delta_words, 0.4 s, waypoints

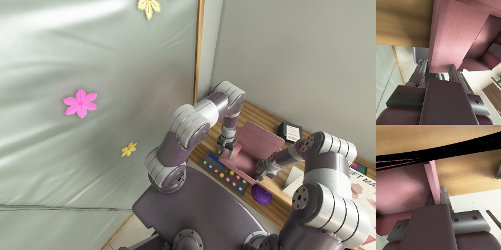R 413 841 219, 0 100 -1, 78 0 -62, 13. L 219 787 320, 7 95 -31, 77 -25 -59, 58. Base. Head 39 56. Camera 1629, 0 83 55, 100 0 0

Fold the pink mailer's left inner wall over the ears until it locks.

R down 3 tipaway 0 close 13 L down 33 away 1 tipnear 1 cw 2 tipleft 12 close 9 B500500500
